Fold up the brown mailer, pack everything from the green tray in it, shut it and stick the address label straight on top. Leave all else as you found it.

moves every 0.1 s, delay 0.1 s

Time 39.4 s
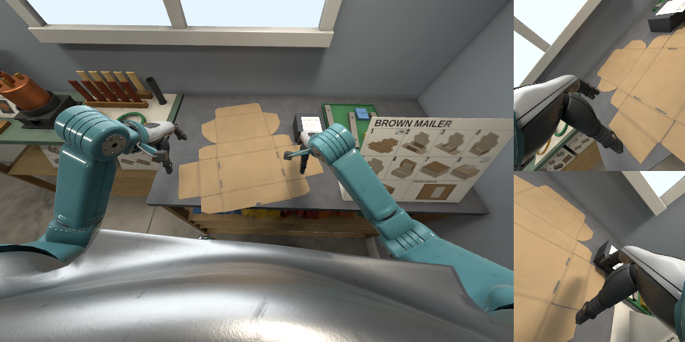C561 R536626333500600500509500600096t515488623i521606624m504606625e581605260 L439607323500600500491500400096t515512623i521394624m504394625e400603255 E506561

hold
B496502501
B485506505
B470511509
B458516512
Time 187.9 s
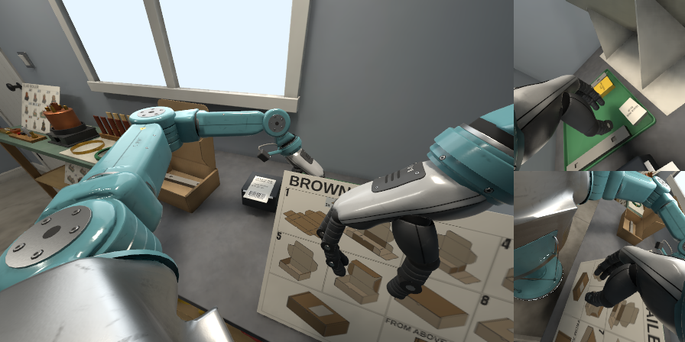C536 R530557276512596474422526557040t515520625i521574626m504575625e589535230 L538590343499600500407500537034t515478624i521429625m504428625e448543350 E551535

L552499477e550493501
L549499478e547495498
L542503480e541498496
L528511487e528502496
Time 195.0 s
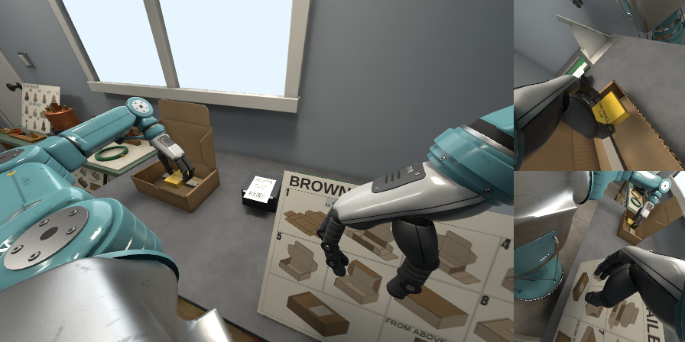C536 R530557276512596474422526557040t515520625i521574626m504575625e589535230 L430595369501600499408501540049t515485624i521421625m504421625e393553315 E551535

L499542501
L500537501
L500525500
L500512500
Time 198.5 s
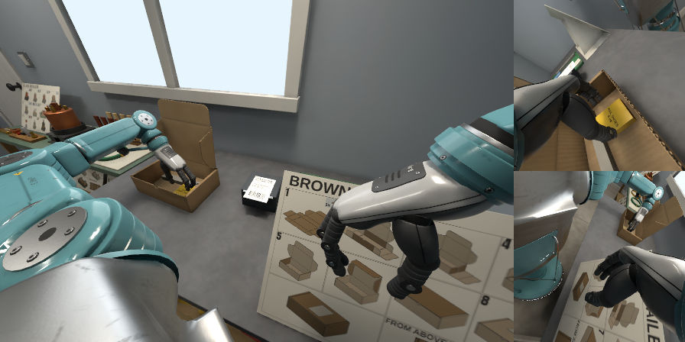C536 R530557276512596474422526557040t515520625i521574626m504575625e589535230 L430596369501600500409500541063t515493624i521414625m504414625e393552315 E551535

L519475486500496500500
L532486483500493500500e496504493
L543493484499492500500
L551498490499491499500
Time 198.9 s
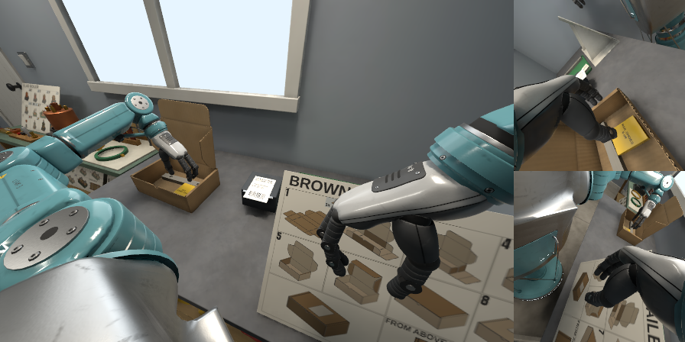C536 R530557276512596474422526557040t515520625i521574626m504575625e589535230 L440587363499600501406499534063t515493624i521414625m504414625e391553312 E551535

L554502494500492499500
L555504497500492499500
L556504498500492499500
L557504499500492499500
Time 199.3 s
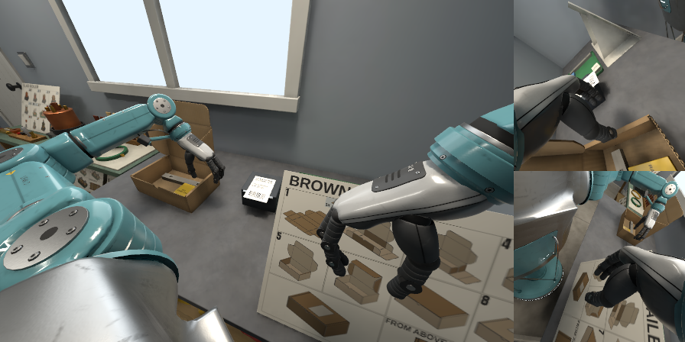C536 R530557276512596474422526557040t515520625i521574626m504575625e589535230 L462587361500600500403500522063t515493624i521414625m504414625e395551318 E551535

L556504498500492500500
L556504496500493499500
L556504493500495499500
L554503487500497499500
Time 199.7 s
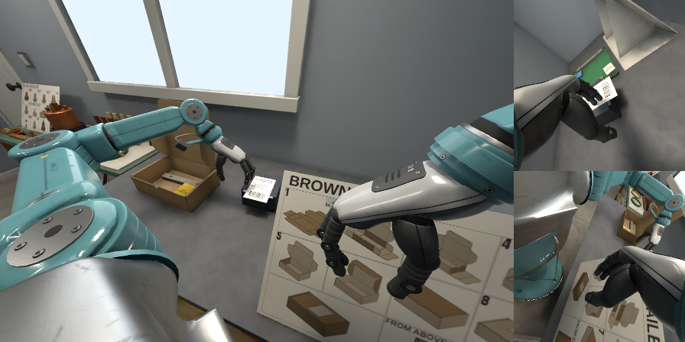C536 R530557276512596474422526557040t515520625i521574626m504575625e589535230 L486589359500600500401500512063t515493624i521414625m504414625e404548329 E551535

L553502482
L550502476501501499500
L548502472501504500500
L546501469500505500500
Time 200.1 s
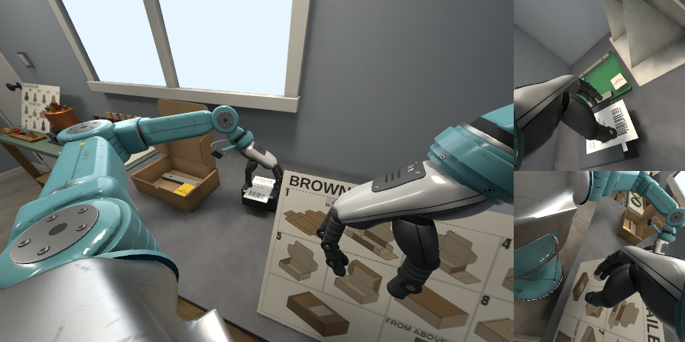C536 R530557276512596474422526557040t515520625i521574626m504575625e589535230 L507590351500600500401500512063t515493624i521414625m504414625e417547339 E551535

L545500468500506499500e537494520
L540502470500505499500
L534504476500504499500
L522514484500503500500
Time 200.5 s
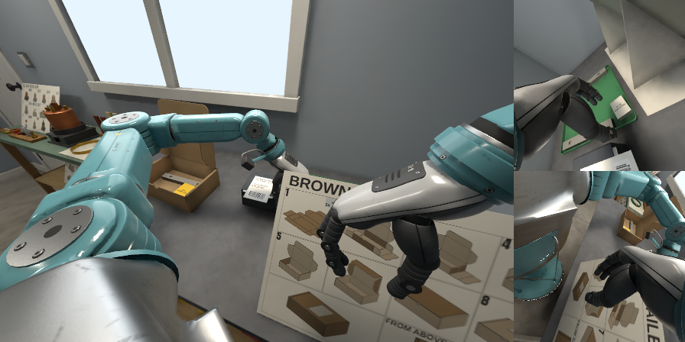C536 R530557276512596474422526557040t515520625i521574626m504575625e589535230 L525590338500600500402500519063t515493624i521414625m504414625e432545346 E551535

L511521492
L503517497
hold
L500500500500500499500
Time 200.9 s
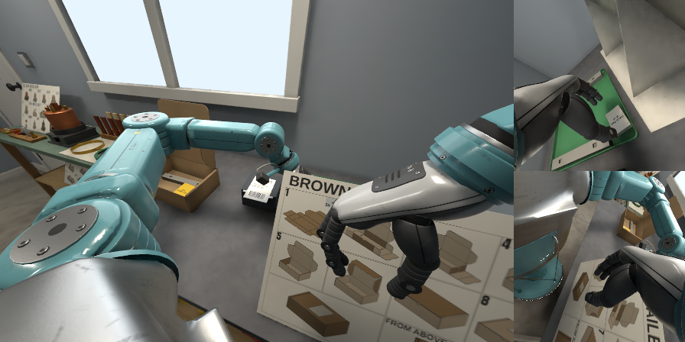C536 R530557276512596474422526557040t515520625i521574626m504575625e589535230 L530597335499600500402499521063t515493624i521414625m504414625e435546347 E551535

hold
hold
L502517500t500499500i500501500
L503533500
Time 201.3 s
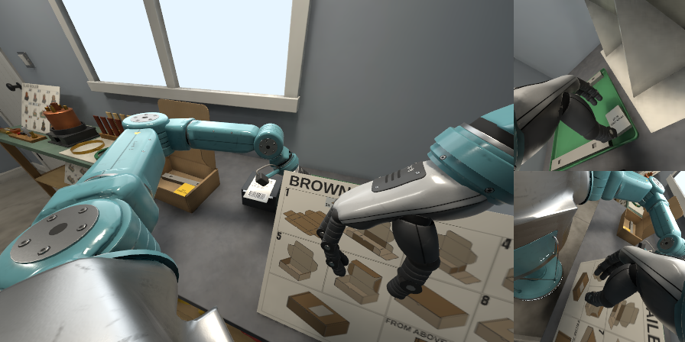C536 R530557276512596474422526557040t515520625i521574626m504575625e589535230 L530597335500600500402500521063t515493624i521414625m504414625e435547348 E551535

L502533500
L500523500
L500514499
L500510500
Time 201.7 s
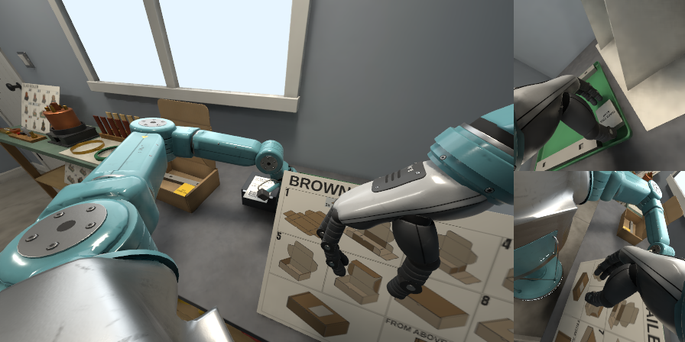C536 R530557276512596474422526557040t515520625i521574626m504575625e589535230 L530609335500600500402500521062t515492624i521415625m504414625e437550348 E551535

L500506500
hold
hold
hold
hold
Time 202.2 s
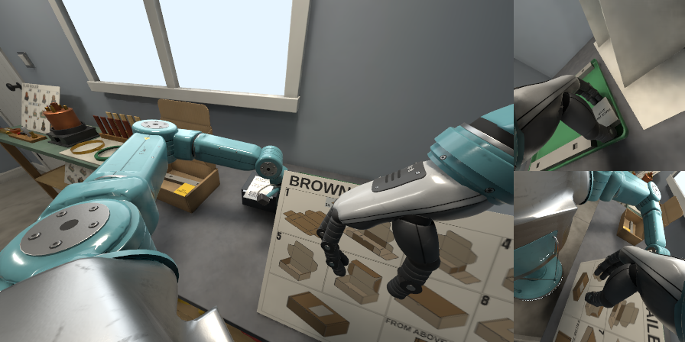C536 R530557276512596474422526557040t515520625i521574626m504575625e589535230 L531611335500600500402500521062t515492624i521415625m504414625e437550348 E551535

hold
L501499500
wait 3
Lt500495500i500505500m500505500
hold
Li500505500m500505500
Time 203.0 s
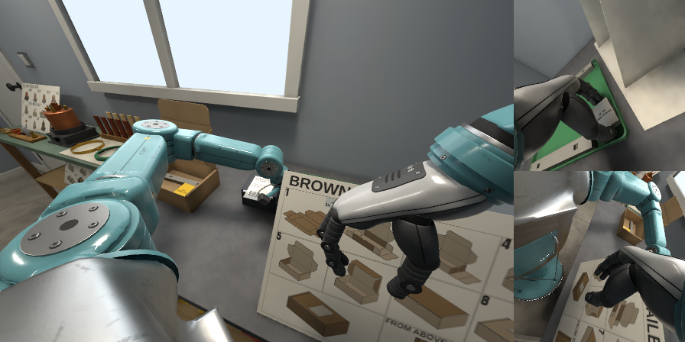C536 R530557276512596474422526557040t515520625i521574626m504575625e589535230 L531611335500600500402500521058t515490624i521417625m504417625e437550348 E551535

Lt500496500i500505500m500505500
Lt500501500i500505500m500505500
Lt500499500i500501500m501500500
Lt501491499i500503499m500501499
